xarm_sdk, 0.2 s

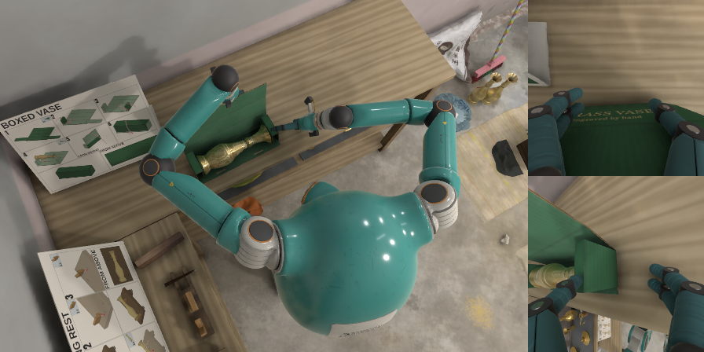R 455 42 62, 34 58 -74, 25 -81 -53, 94, tips 0 -57 145, 12 54 147, -12 54 147. L 522 247 173, 21 6 -98, 18 -98 -3, 92, tips 0 56 146, 12 -54 147, -12 -54 146. Base. Camera -94 275 1325, 29 -9 -95, -21 -98 3
right.set_servo_cartesian([455.0, 42.3, 62.1, -144.5, -24.6, 0.4])
right.set_gripper_position(631)
right.move_thumb(0.0, -56.7, 145.3)
right.move_index(11.5, 54.4, 146.8)
right.move_middle(-11.5, 53.6, 146.6)
left.set_servo_cartesian([522.2, 247.2, 172.6, -178.5, -12.3, 10.1])
left.set_gripper_position(622)
left.move_thumb(0.0, 55.6, 145.9)
left.move_index(11.5, -53.8, 146.9)
left.move_middle(-11.5, -53.8, 146.5)
base.move(0.0, 0.0, 0.0)

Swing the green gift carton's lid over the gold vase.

right.set_servo_cartesian([456.4, 37.1, 48.8, -147.5, -24.2, 1.1])
right.set_gripper_position(526)
right.move_thumb(0.0, -32.4, 145.2)
right.move_index(11.5, 54.8, 146.8)
right.move_middle(-11.5, 54.0, 146.6)
left.set_servo_cartesian([483.5, 235.6, 166.0, -178.2, -12.5, 9.8])
left.set_gripper_position(617)
left.move_thumb(0.0, 55.2, 145.8)
left.move_index(11.5, -53.8, 147.0)
base.move(0.1, 0.0, 0.0)
